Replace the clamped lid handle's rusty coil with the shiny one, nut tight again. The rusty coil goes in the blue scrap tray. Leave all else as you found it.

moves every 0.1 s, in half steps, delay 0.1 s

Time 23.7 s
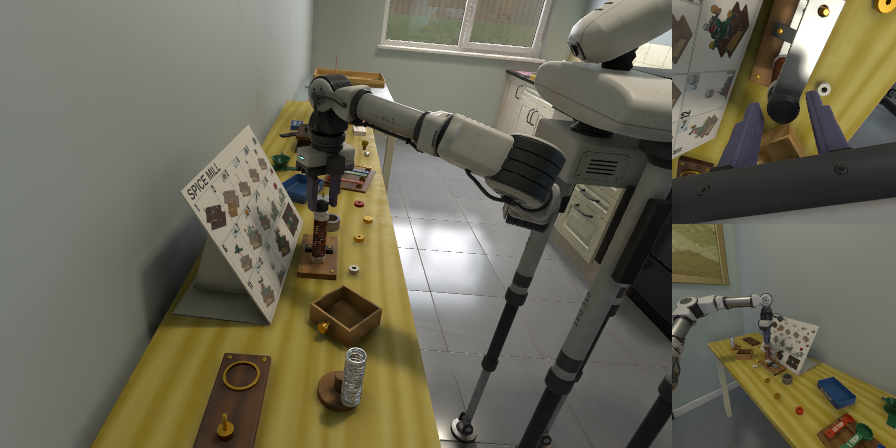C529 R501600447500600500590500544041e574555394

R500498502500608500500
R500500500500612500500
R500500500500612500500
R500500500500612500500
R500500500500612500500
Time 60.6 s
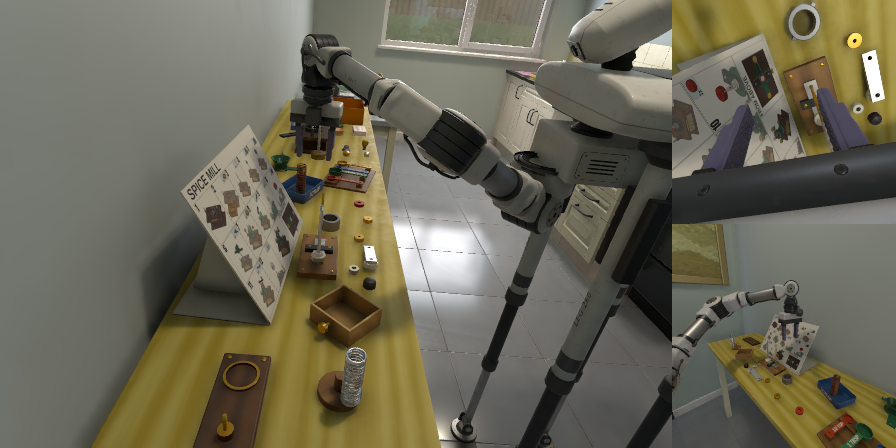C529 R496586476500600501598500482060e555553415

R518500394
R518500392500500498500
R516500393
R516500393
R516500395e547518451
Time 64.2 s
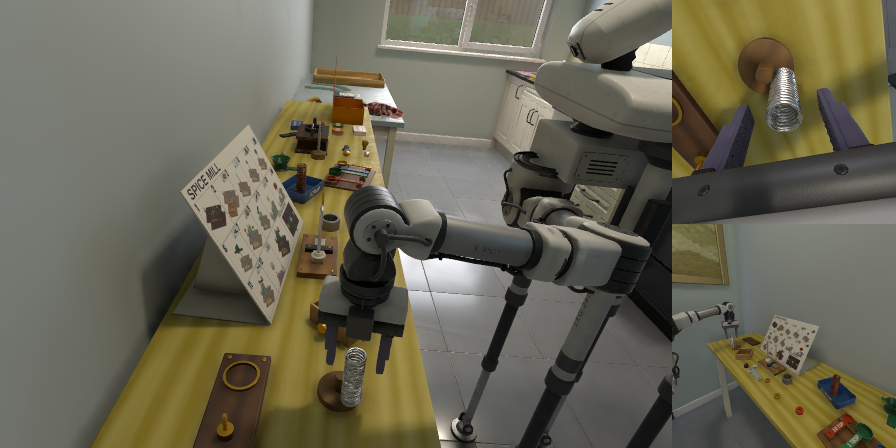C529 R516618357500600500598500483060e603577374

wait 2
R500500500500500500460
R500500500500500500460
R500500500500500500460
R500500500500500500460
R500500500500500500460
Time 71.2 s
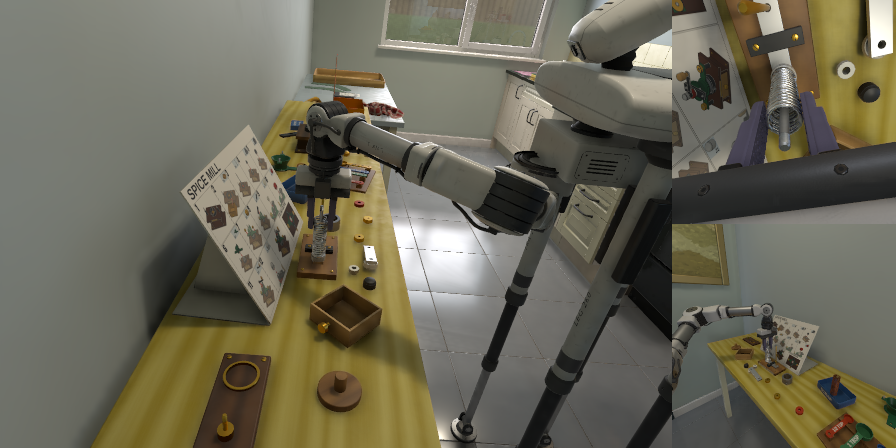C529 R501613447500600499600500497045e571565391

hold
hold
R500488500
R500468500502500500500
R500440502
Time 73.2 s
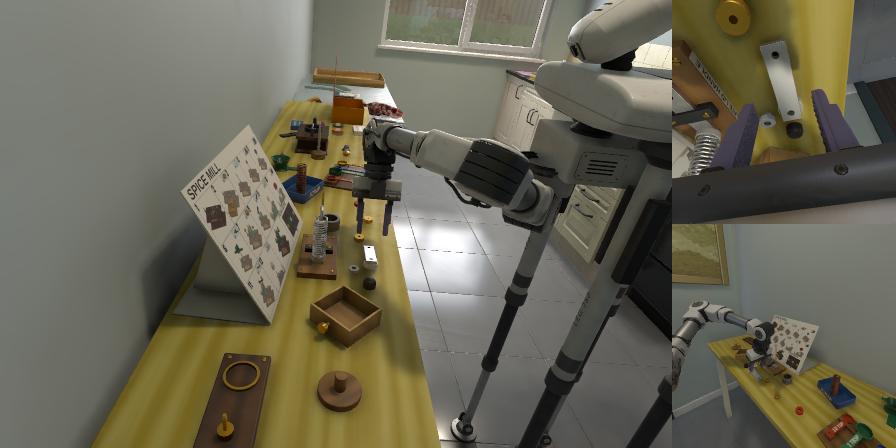C529 R532625463498593462600500496051e563558401

hold
hold
hold
R499514494
R497530488
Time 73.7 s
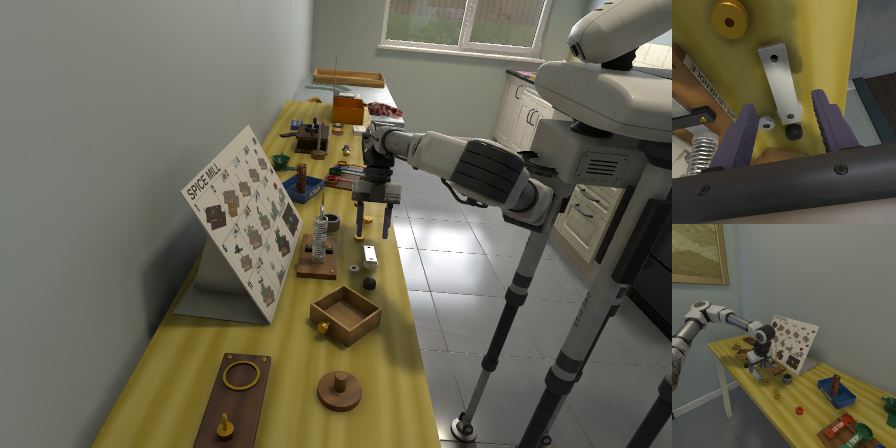C529 R532627462498592462600500496051e563558401

R498540484
R500540484
R500536484
R500530485
R500518492
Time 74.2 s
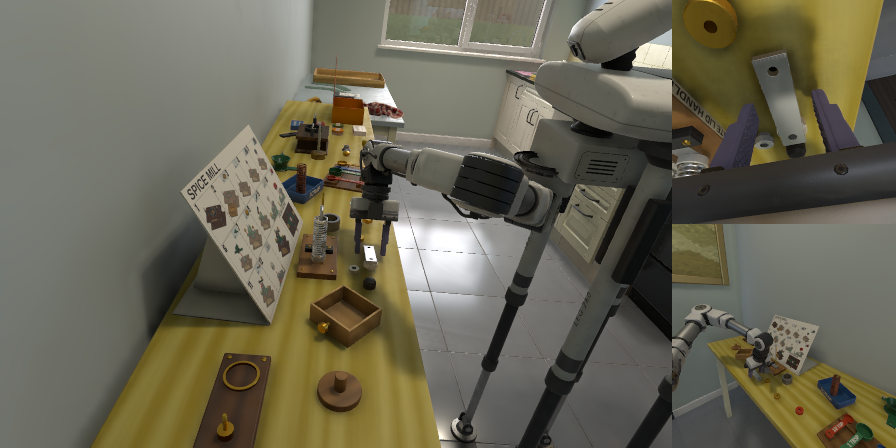C529 R532636458499592462600500497051e564563398

R500506498
hold
hold
R500500500498500500460
R500500500498500500460
R500500500500500500460
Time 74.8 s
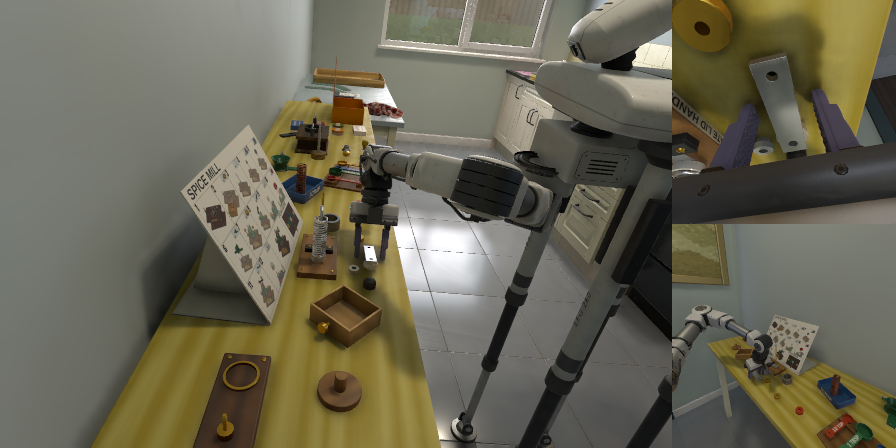C529 R532637458498592461600500496051e563563398

hold
hold
R500500500500500500465
hold
hold
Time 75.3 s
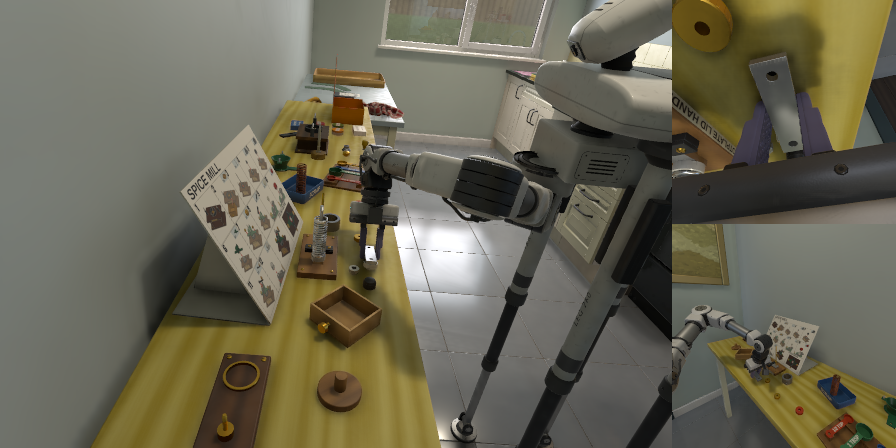C529 R532637458498592461600500496024e564563398

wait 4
R500480500
R500458502502500500500
R499434502506500500500e524484490
R499416502510500499500
R499402502512500499500
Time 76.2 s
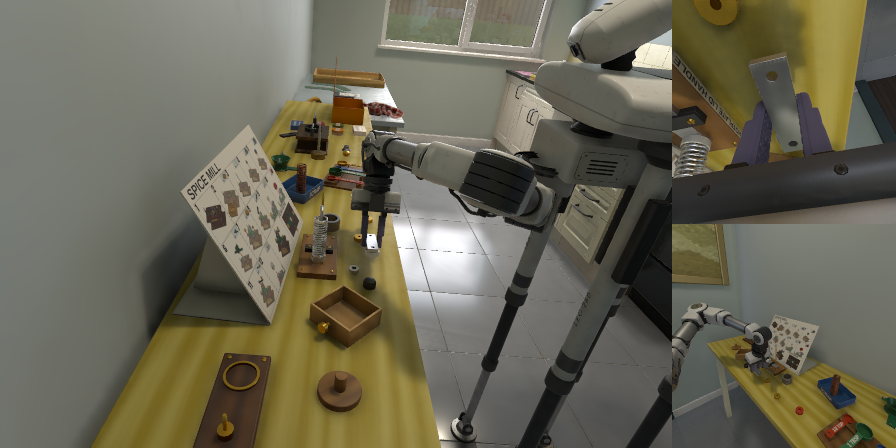C529 R531622458498594467600500496024e568559396

R499396504514500498500
R499394504514500498500e529480491
R490398502515500500500e519484495
R465412499513500501500e503486505
R437430496508500500500e484490519
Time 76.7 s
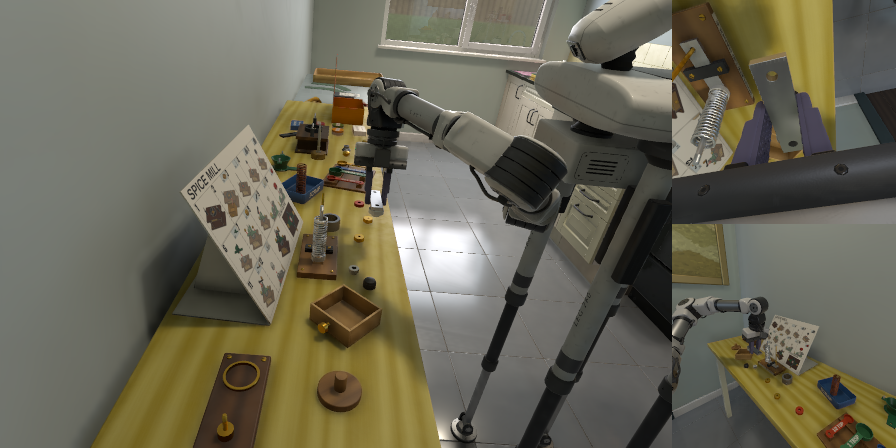C529 R528597459498598478600501496024e575554395

R416460493504500499500
R409486490
R423498491500498502500
R445502494
R472502497
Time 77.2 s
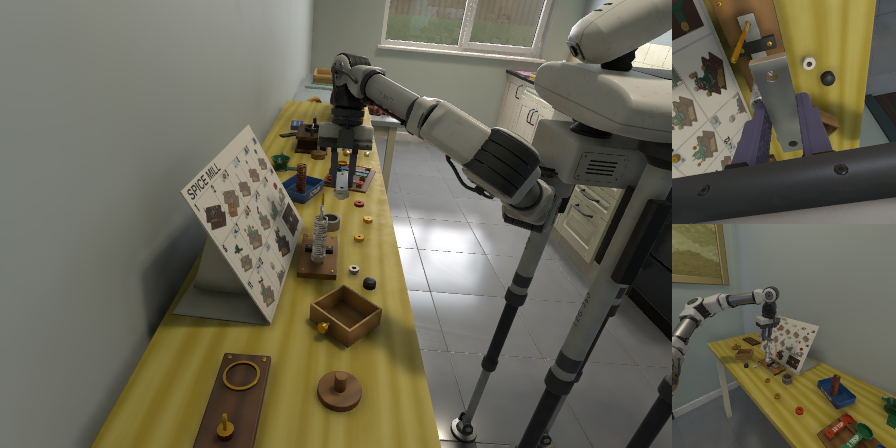C529 R509592457500598481600500497024e566554401

R491502498
hold
R500500500
R496500501
R484502500
R471506499
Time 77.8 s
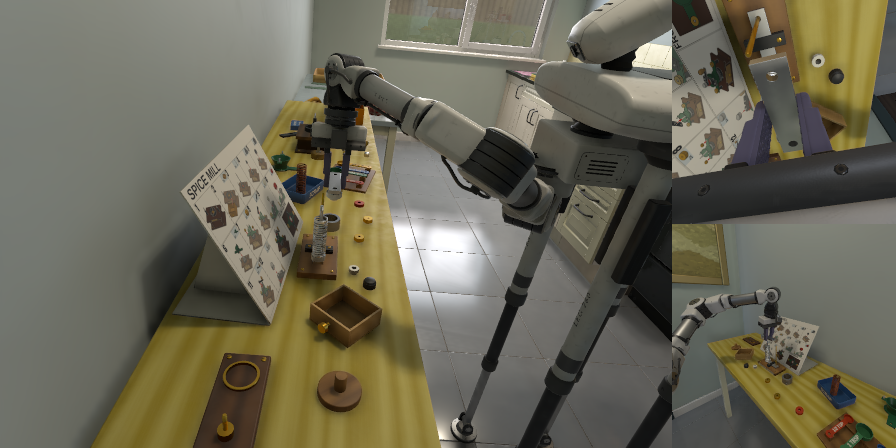C529 R507592457499598481600500497024e565554402

R469510500
R478512502
R490512501
R498514499
R500516500
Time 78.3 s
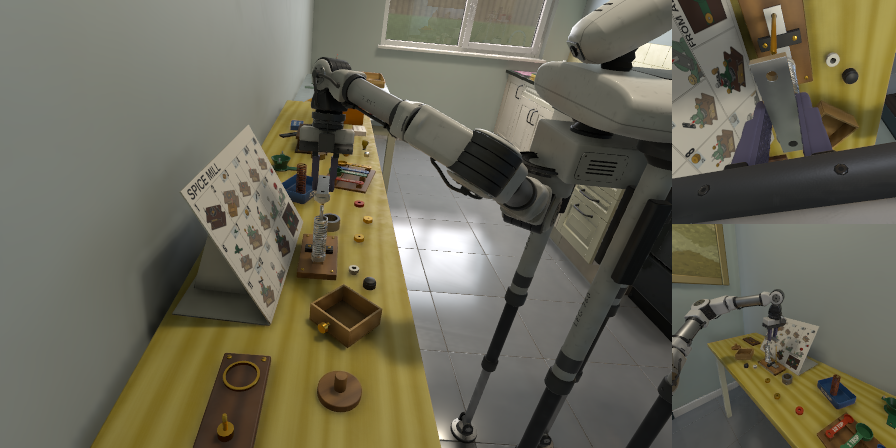C529 R501595457499598481600500497024e562556404

R500518500
R500512500
hold
hold
R500500500
R500502500
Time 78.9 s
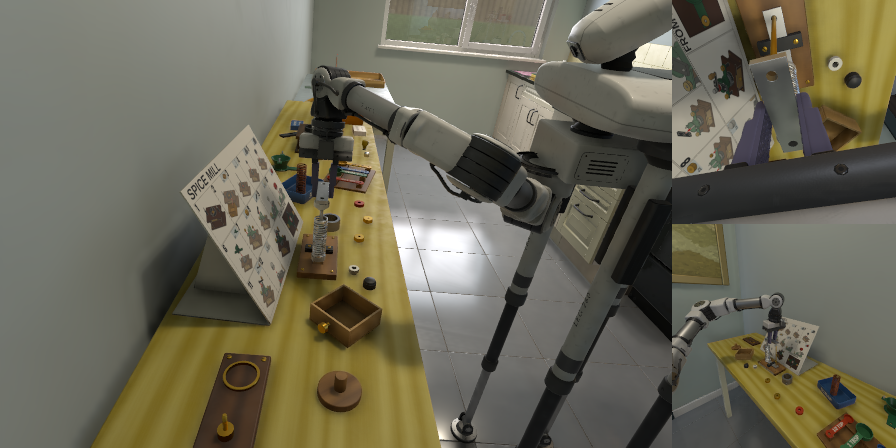C529 R501598457499598481600500497024e562557403

R500508500
R502510500
R502508500
R500504500
hold
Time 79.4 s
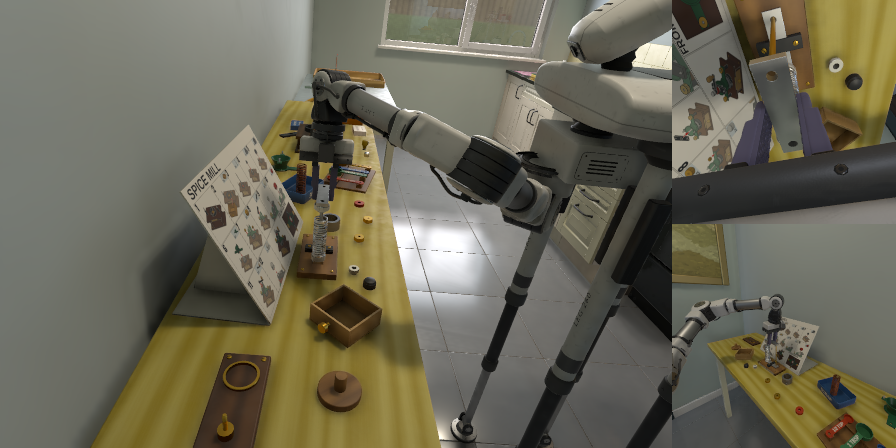C529 R501600457499598481600500497024e562558402

hold
R500500500
R500502500
R500506500
R500508500
hold
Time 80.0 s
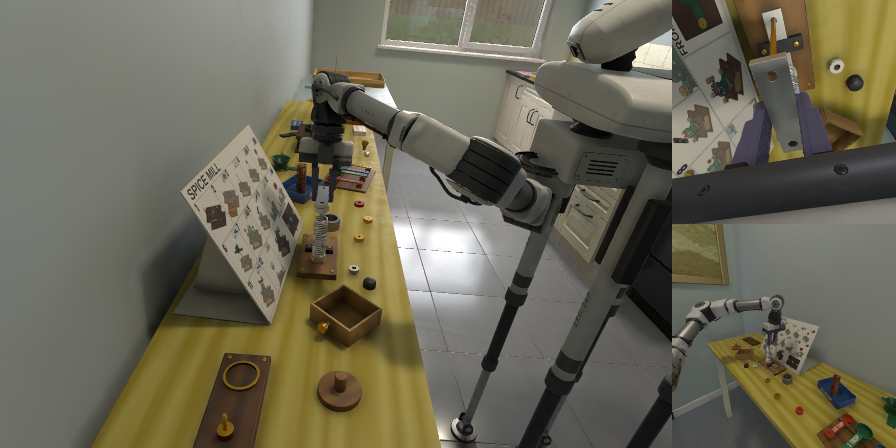C529 R501601457499598481600500497024e562558402

hold
hold
R500504500
R502510501
R502512500
R500512500e495512497
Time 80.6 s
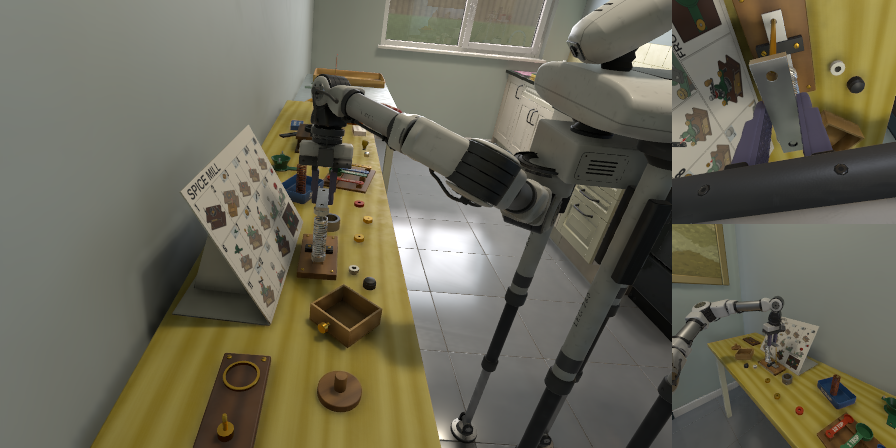C529 R502603457499598481600500497024e562559402

hold
hold
hold
R500506500
R500512500
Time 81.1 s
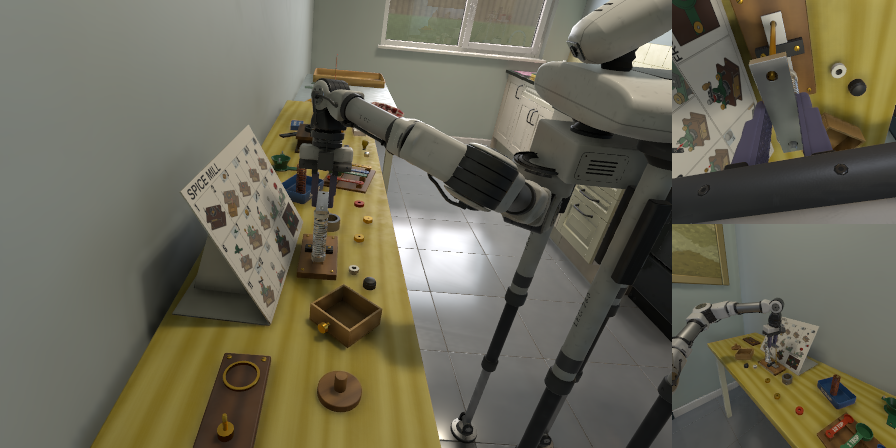C529 R501605457499598481600501497024e562560401

R500510500
hold
hold
R500504500500500500526
hold
hold
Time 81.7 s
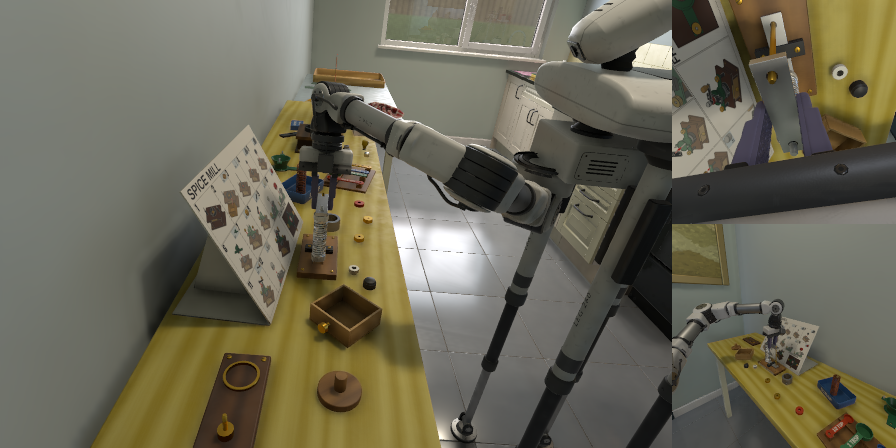C529 R501606457499598480600501497024e561561402

hold
hold
hold
hold
hold
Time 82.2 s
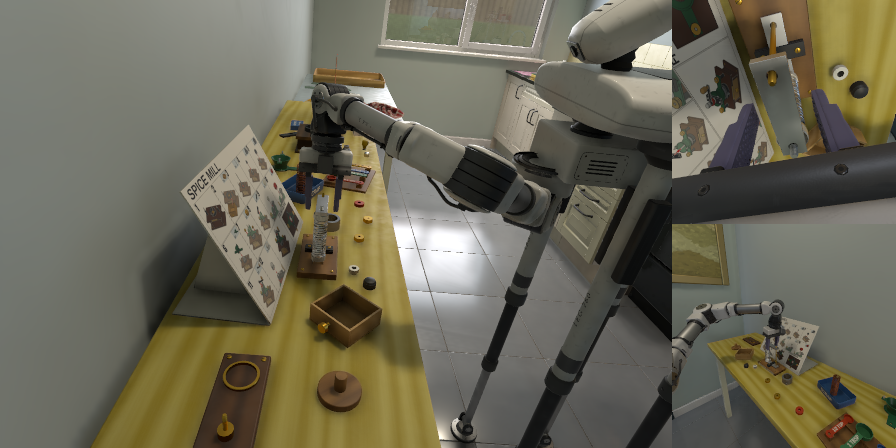C529 R501606457499598480600501497050e561561401

R500490500506500499500
R501472504514500498500
R508458498522500498500
R521450486529500499500
R541458467525500500500
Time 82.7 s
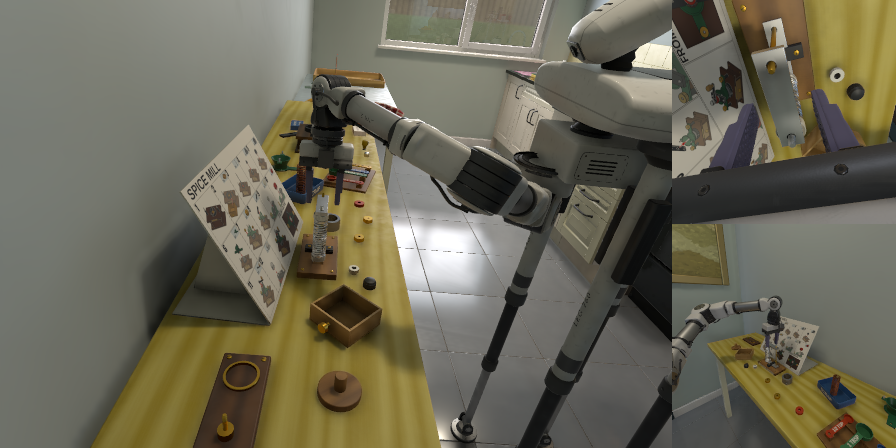C529 R503598456500600495600500497050e566562397

R560480445
R571496432e576518441
R575500429
R573510430e591506454
R570530435e599500460
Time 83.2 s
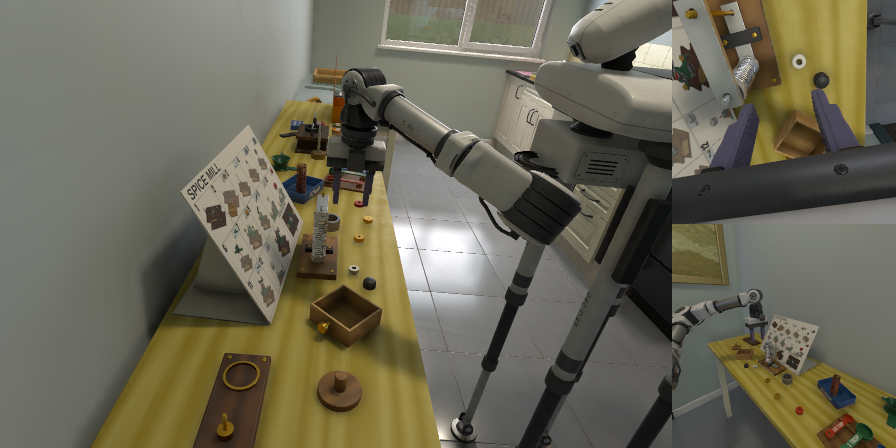C529 R522596439499600500600501497050e587565382

R555556449e580520465
R532582471
R512596489
R503598497
R502584500
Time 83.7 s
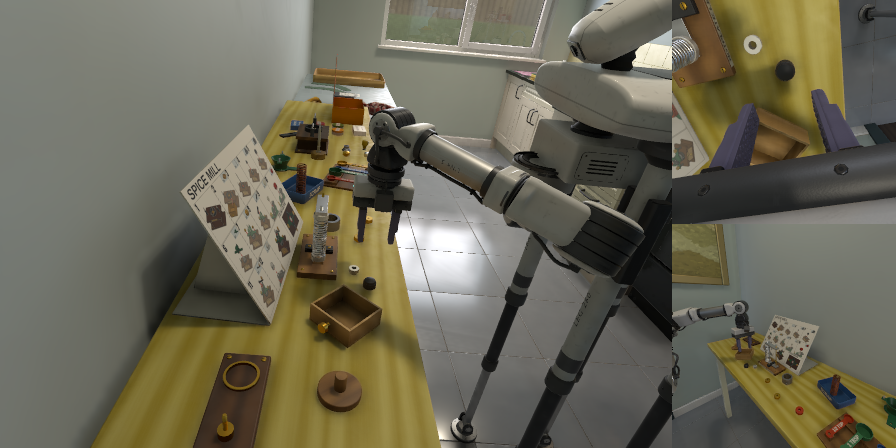C529 R529617432500600500600500497050e599574375

R500562500
R500536500
R500514500500502500500
hold
hold
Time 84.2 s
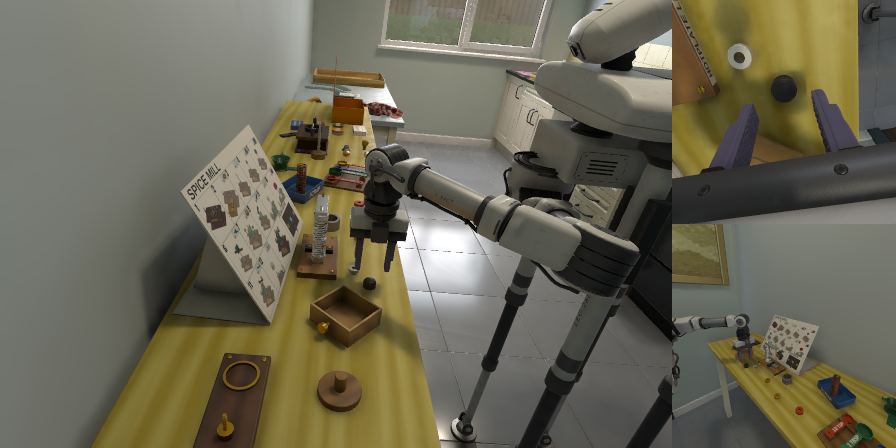C529 R529626431500600500600500496050e599578374

R500514500
R500530500
R500540500
R500540500e497526497
R500536498
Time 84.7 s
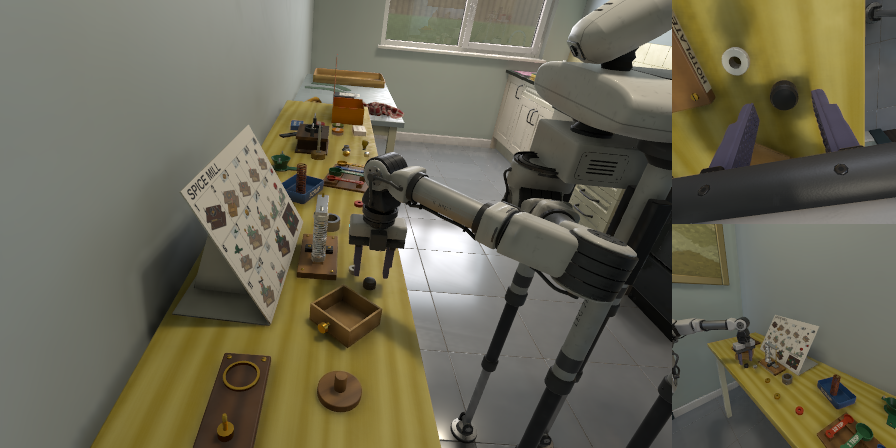C529 R529633431500600500600500496050e599582374

R500530500
R500516500
R500506500
hold
hold
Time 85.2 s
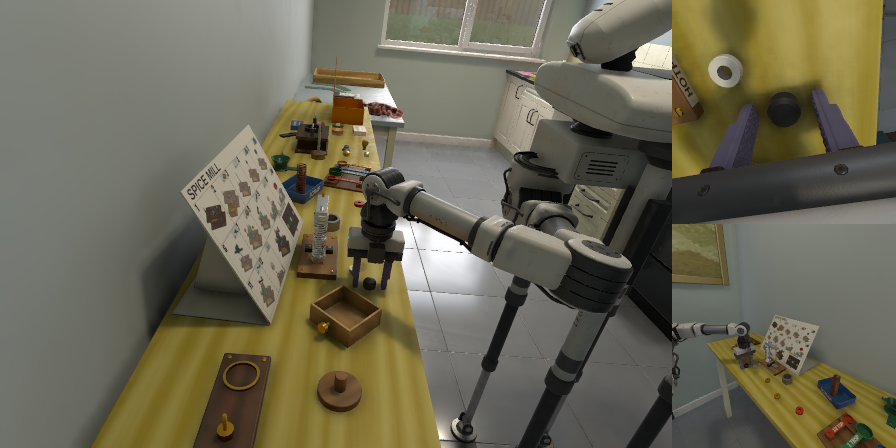C529 R529638431500600500600500496050e599584373

R500500500500500500460
R500500500500500500460
R500500500500500500460
hold
hold
R500500500500500500462
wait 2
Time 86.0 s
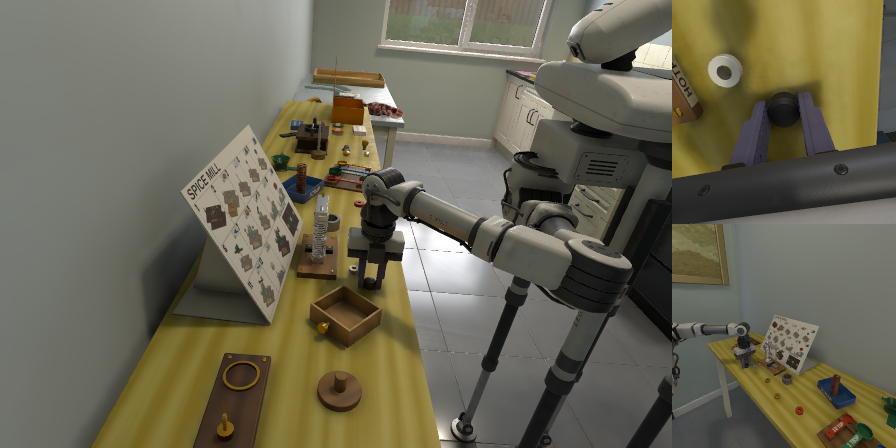C529 R529638431500600500600500496027e599585373

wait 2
R500478500
R500454500
R500426500
R500406500
R500396500
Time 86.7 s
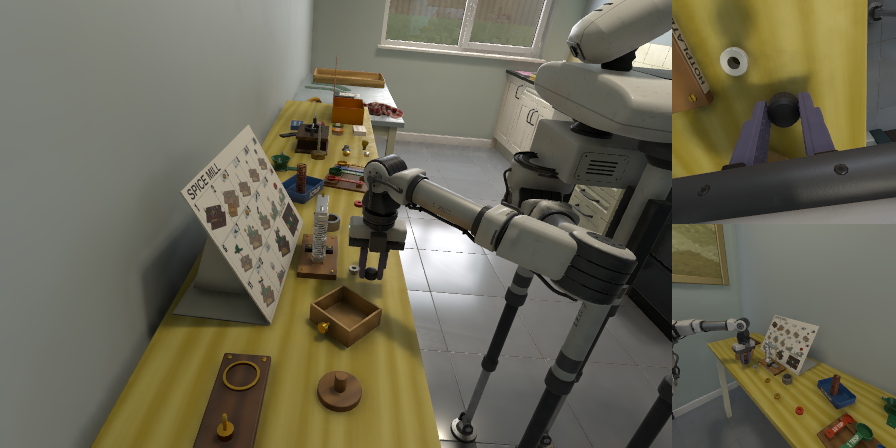C529 R529623431499600500600501496027e599577375

R500394500500496500500e495454514
R498392500500482500500e496446517
R495394503500466498500
R473410515500456498500
R448430532500452500500e450446540
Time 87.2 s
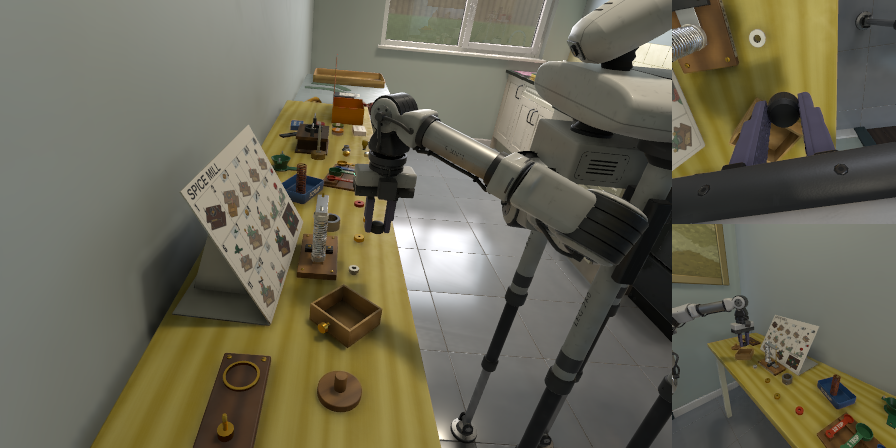C529 R527596433500600500598500518027e597561381

R425462544500454500500e427466544
R412488552500460502500e411486546
R410500552500466502500e413492547
R415502549499468502500e422490549
R434502540499476502500e443488544
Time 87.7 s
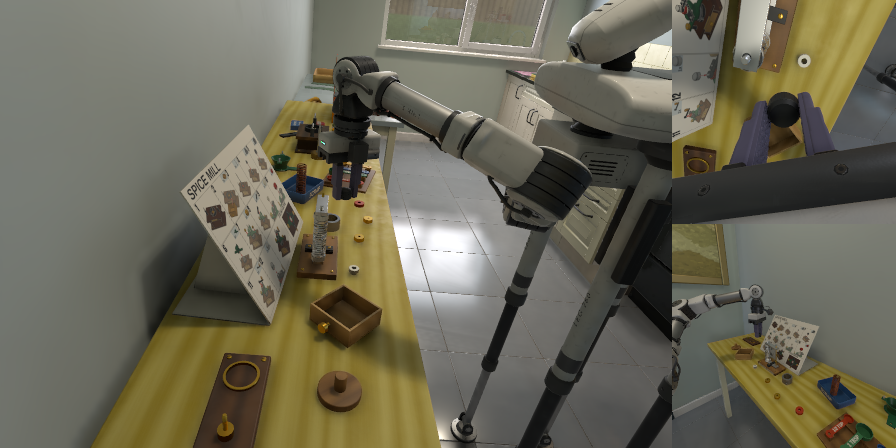C529 R506591446500600500585500552027e576555393

R455502526500484502500e463492532
R476502512500492502500e481498515
hold
R500500500500500500500
hold
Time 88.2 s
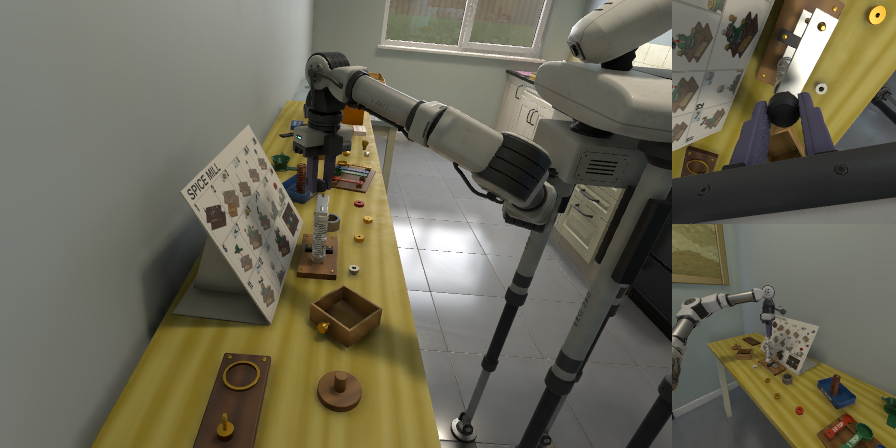C529 R499591449499600500581500558027e570554397

R501502498
R506516492
R511528487
R510530489
R505526495
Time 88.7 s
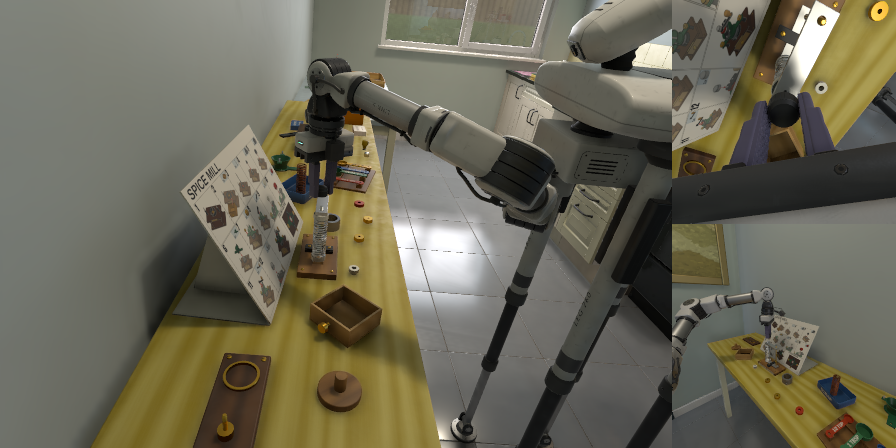C529 R501595447500600500581500558027e572556395

R501524498
R501522498
R500512500
hold
R500500500
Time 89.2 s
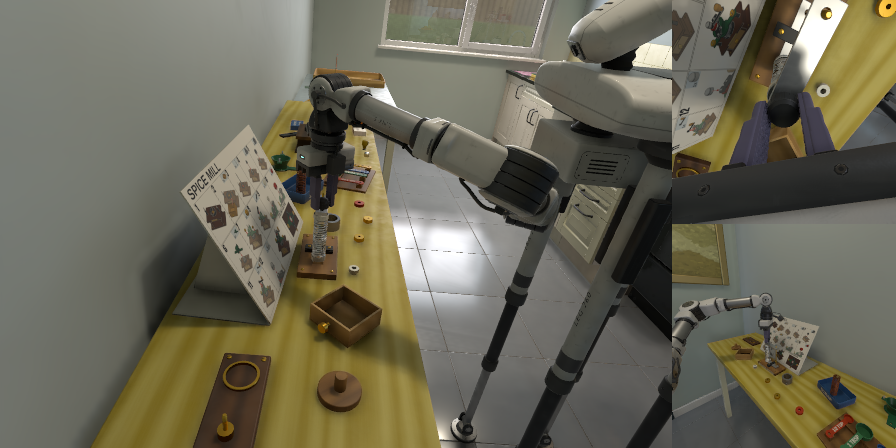C529 R501600447500600500581500558027e573558394

hold
R500500500
R500504500500498500500
R500508500500500500500
R500506500500526500500
R500504500500558500500
R500504500500584500500
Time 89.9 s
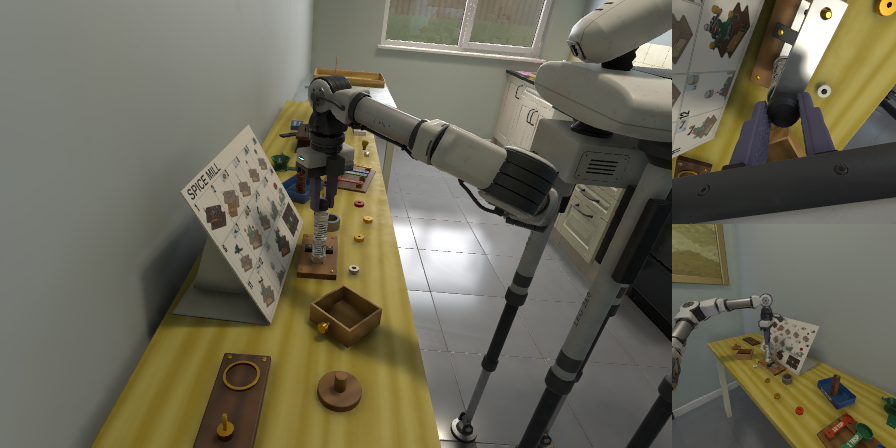C529 R501600447500600500591500542027e572560393

R500504500500602500500e483540492
R500504500500612500500
R500504500500614500500
R500504500500614500500e494512500
R500504500500614500500
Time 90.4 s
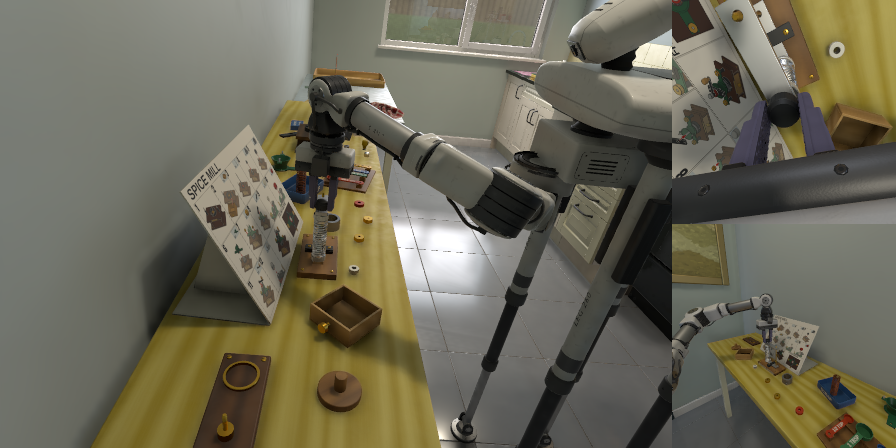C529 R501601447500600500590500456027e568567392

R500504500500614500500e500500500
R500504500500612500500e499496502
R500504502500612500500e498502500
R500504502500614500500e500498500
R500504502500614498500
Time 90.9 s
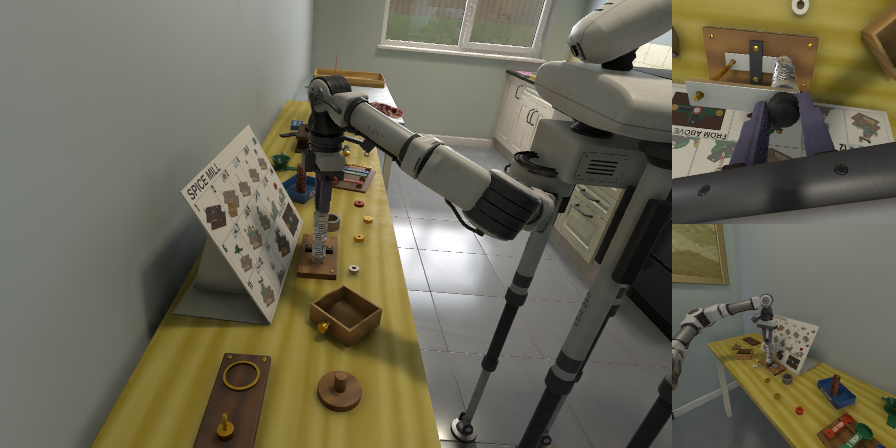C529 R501601447500600500508500400027e568567392

R500502502500612498500e500496502
R500502502500612500500e502500500
R500502502500614500500e496506501
R500502502500614498500e500500500
R500502502500612498500
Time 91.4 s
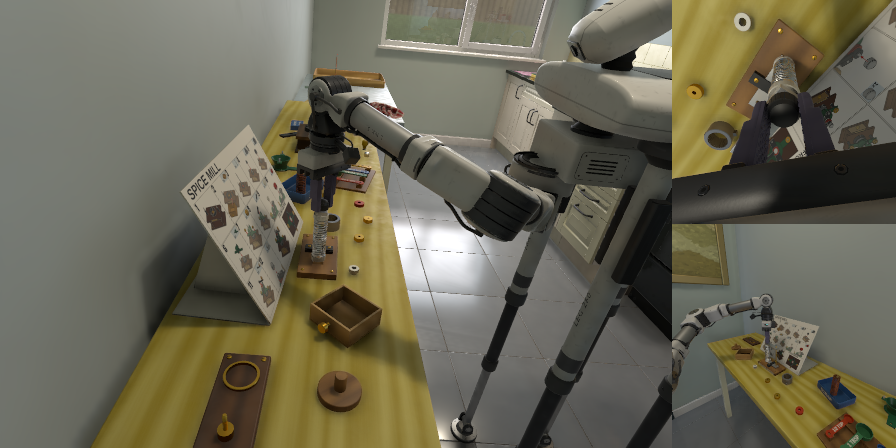C529 R501601447500600500412500452027e568568392

R502502501500612500500e502496500
R502502501500612500500e502498500
R502502501500612498500e500496502
R502502501500612498500e502498500
R502502500500612500500e500504498
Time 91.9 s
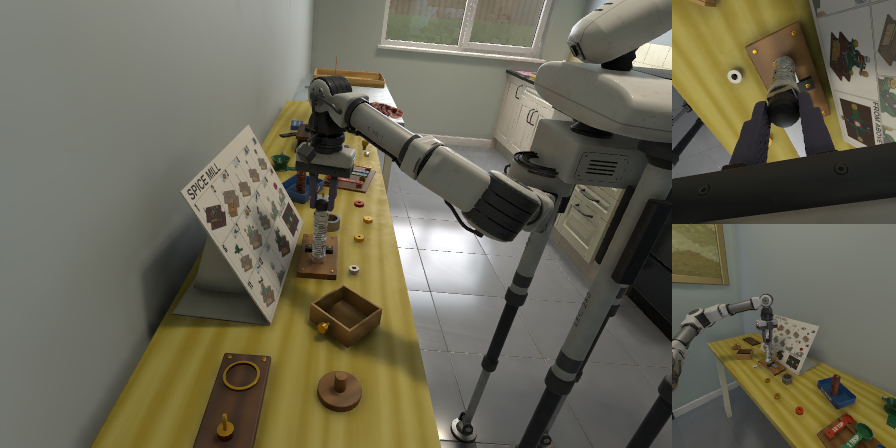C529 R501601447500600500414500550027e568567392

R502502500500612500500e502498500
R502500500500612498500
R502500500500612500500e502496500
R502500500500614500500e502498500
R502500500500610500500
